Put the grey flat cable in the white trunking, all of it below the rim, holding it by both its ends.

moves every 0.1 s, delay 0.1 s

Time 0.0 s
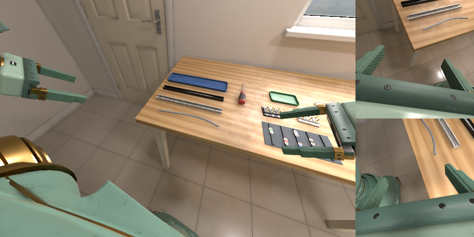C550 R570565296431563536546499589110e619572217 L428552324555568549564504423110e379579266

hold
R497502504 L507503503500502500500
R491505511499501499500 L518507509500506501500
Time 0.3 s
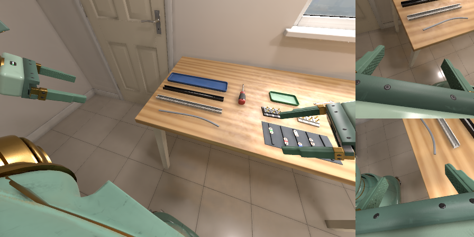C550 R569565296431563536546499589110e619572218 L429553325555568548563504422110e380579266

R486509520499503498500 L530513517499510502500
R482512526499504497491 L538518522499513503491
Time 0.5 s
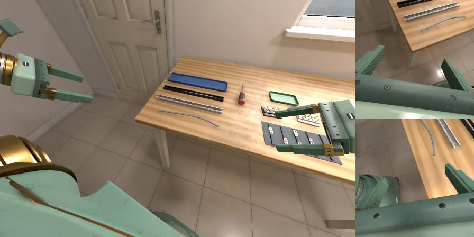C550 R567567300433565536547499588110e618573221 L434556328557569544557504418110e380578270

R480514529498504497500 L543520524499516503500
R479515530498504497486 L544521523499517503486
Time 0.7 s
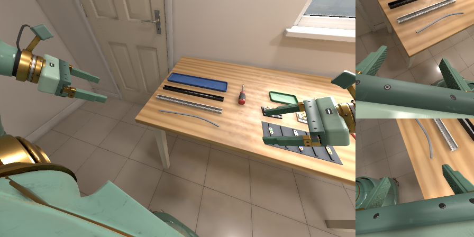C550 R562570306435567537549500587101e615573227 L443560333560571537548505412101e380575276

R479515530498504497500 L544523523499517503500
R480516529498505497481 L544524523499517503481
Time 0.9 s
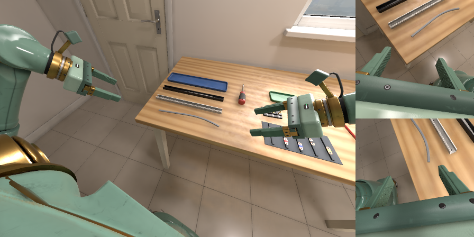C550 R558574313438569537552500586087e612573232 L453565338562573528536505407087e380571282

R481517528498505497500 L542524522499518503500
R481518527498505497481e480506522 L541525521499519503481
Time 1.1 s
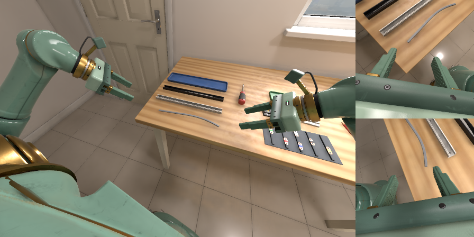C550 R554577318441571538554501584068e609574237 L462570343563576519524504403068e380565290

R484515521499504497500 L532522516499516502500e503454530
R490510513499503498500 L520515510500510501500e501457519
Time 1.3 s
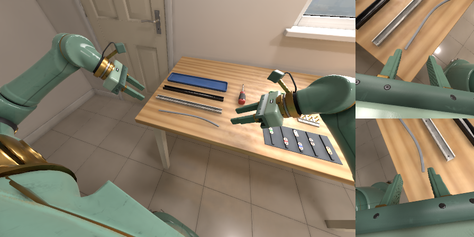C550 R551580322443572538556501583049e606574240 L468575346563577511514503401049e381560294

R494506508 L514509506500507500500e502468513
R495505506500502499500 L510508506500505500500e507490512
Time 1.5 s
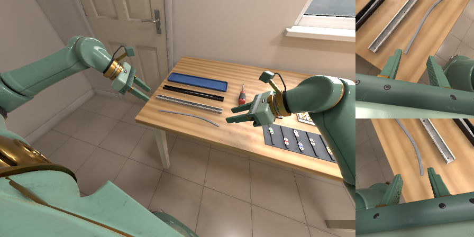C550 R549582325444573539558501582049e604575242 L471577348562578507508503400049e381550298

R495506507 L509508507500505500500e512517512
R495506507499502499500 L510508506500506501500e517530514
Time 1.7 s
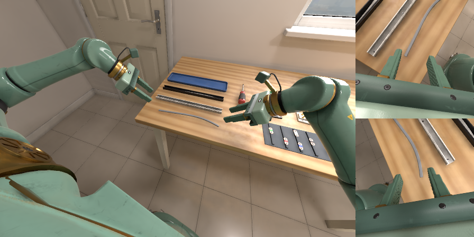C550 R548583326445574540559500581049e603575243 L472579349562578505504503400049e382547301

R494508508499502498489 L514511507500508502489e522530517
R492513512499503497500 L519520510500512503500e530530522
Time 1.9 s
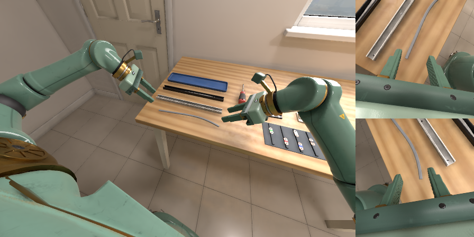C550 R547586329447575540560500580039e601575245 L476582351562579500498502400040e388556306

R490518514498504497500 L522526511499515503500
R491518512498503498500 L519526509499514503500
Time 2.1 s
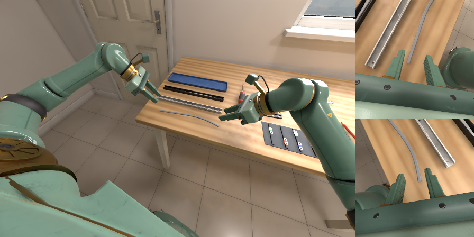C550 R545588331449576540561500579038e600576246 L479586353560580495489501401038e392560308

R495513507499502499500 L512520505500510502500
R498507502500501499500 L505510501
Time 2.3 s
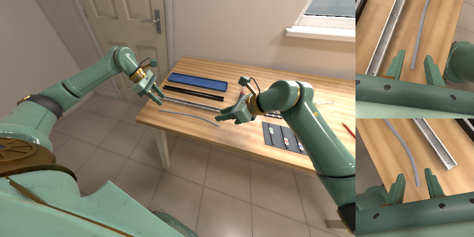C550 R543593333451578540563501578038e596577248 L483593355558581487478500402038e400565313

hold
hold
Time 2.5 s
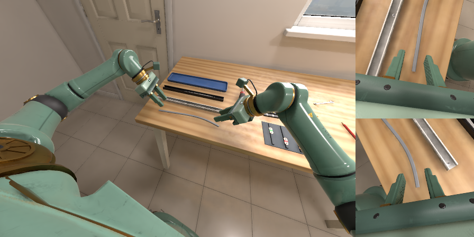C550 R543593334451578540563500577038e596577248 L483594355558581487478500403038e401565314

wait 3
R500498499 L499498500
hold
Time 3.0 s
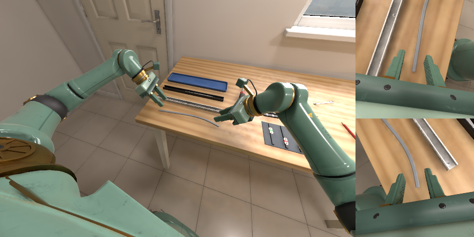C550 R543593334451578540563500577038e596577248 L483593355558581487478500402038e401565314

hold
hold
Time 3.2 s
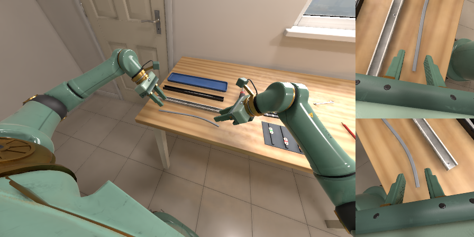C550 R543593333451578540563500577038e596577248 L483593355558581487478500402038e401565314

R498510499 L499509497
R496520499500499500493 L498519495500499500493
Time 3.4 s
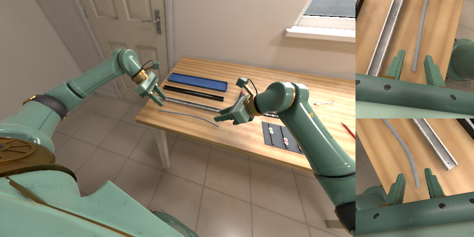C550 R543593334451578540563500577038e596577248 L483593355558581487478500402038e400565313

R496523499 L497523494
R497520499500499500488 L497519496500498500493
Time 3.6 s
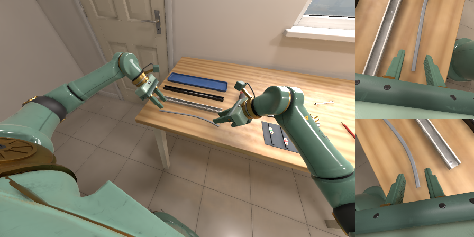C550 R543597333451578540563500578036e596579248 L483597354558581488478500402031e400566312

R498515499 L498514497
R499511499 L499510498
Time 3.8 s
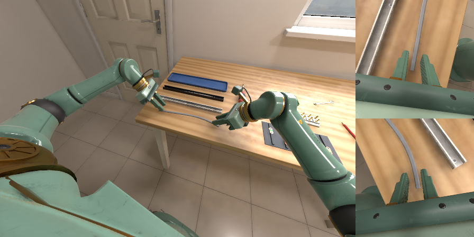C550 R542603333451578539562500578024e594581246 L482602353558581488480500402024e398568310

R500507500 L500507499
R500505500 L500505500
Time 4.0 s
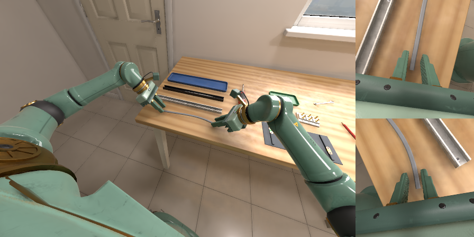C550 R542604333451578539562500578024e594582246 L482604353558581489480500402024e398568310

L500503500
hold
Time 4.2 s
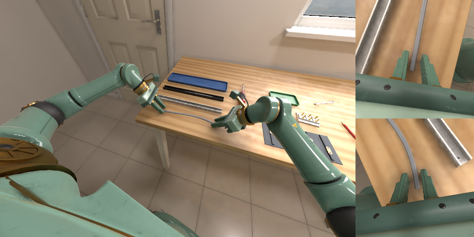C550 R542605333451578539562500578024e594582246 L482605353558581489480500402024e398569310

hold
R500502499500500500476 L500500499500500500476
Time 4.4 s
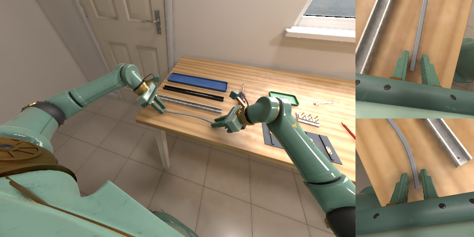C550 R542605334451578539562500578024e594582246 L482605353558581489480500402024e398569310

hold
L500500500
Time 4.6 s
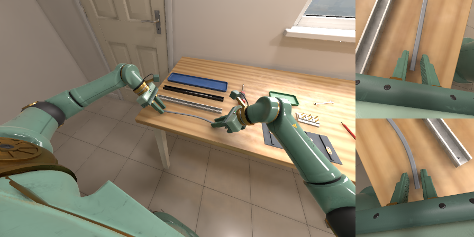C550 R542605333451577540562500578010e594582246 L482605353558581488480500402016e398568310

hold
R499500500 L500499501
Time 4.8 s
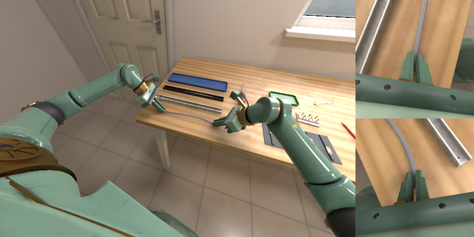C550 R542605333451577540562500578007e594582246 L482605353558581488480500402007e398568310

R500492501 L500491501
R500483503499500499500 L500481503500500501500
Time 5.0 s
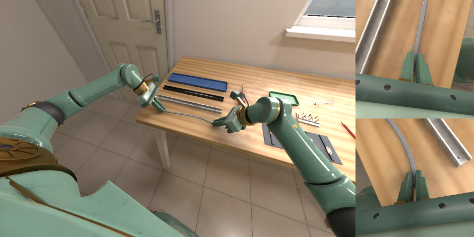C550 R542604333451578539562500578007e594582246 L482604353558581488480500402007e398568310

R500477508498498494500 L500476507500500503500
R500479512497497489500 L501478512501501504500
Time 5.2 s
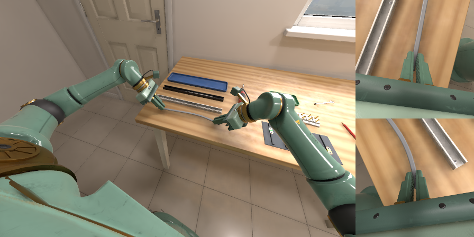C550 R542599335453580538562499579007e594577250 L482599355556582489480500402007e399566312

R500485514496495486500 L501485515501502504500
R500490515497492485500 L501490515501503505500
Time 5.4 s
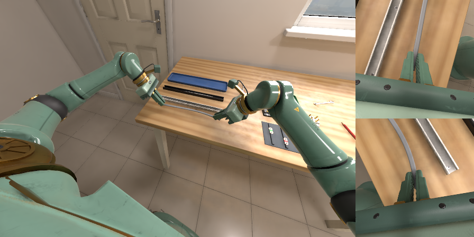C550 R542597337458584535560496580007e594574252 L482596357554583488479500402007e401565314

R501493516499489487500 L501493516501504504500
R501496518501488489500 L501495518502504503500
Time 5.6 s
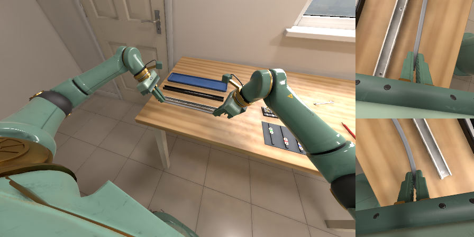C550 R542595341467589530551491585007e590563260 L482594361550585487476499403007e406563318

R501498524502487491500 L502498524501505502500
R502499528503487493500 L502500529501505502500
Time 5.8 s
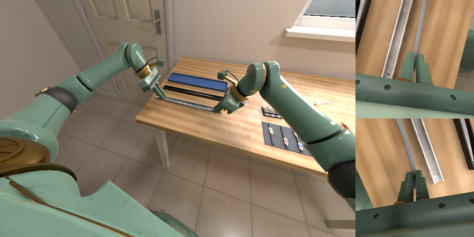C550 R542595345469591528545488589007e588561262 L482594364549586487474500404007e407562319

R502500526503491497500 L502501527501503501500
R501501521503495499500 L501501521
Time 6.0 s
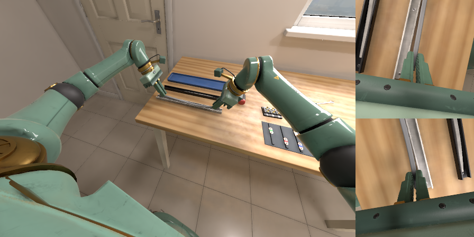C550 R543595350471592527536485592007e583556266 L483594371548586484470499405007e412561323

R501500512 L500500511
hold
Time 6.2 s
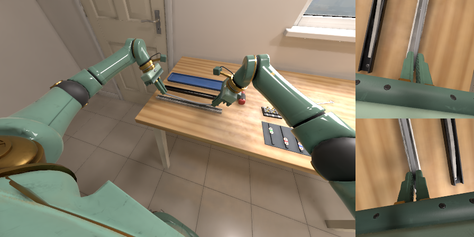C550 R543595355470592527533483593007e577553269 L483594375548586485470500405007e417560325

R500499500
hold
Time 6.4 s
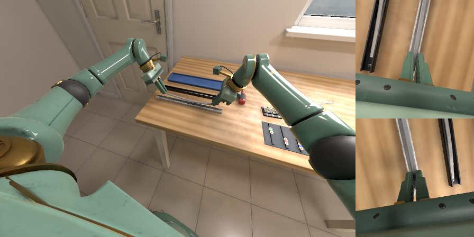C550 R543595355470591528533483593007e577553269 L483594375548587485470500405007e416560325

R500500499 L500500500
R500503499 L500503500
R500506498 L500507499
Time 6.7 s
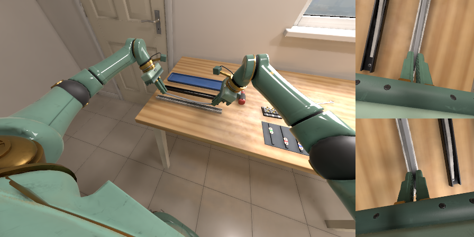C550 R543595355470591528533483593007e577554269 L483595375548587485470500405007e417560325

R499509499501502501500e500511498 L500510499
R500510499501504502500e501513497 L500511499500499500500
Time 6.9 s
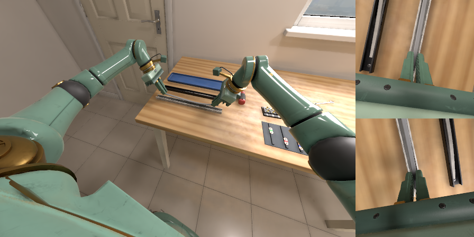C550 R543596355470591528533483593007e577554269 L483596375548587485470500405007e417560325

R500509499501505502500e502512496 L500509499
R500506500501505502500e504510496 L500507499500498499500
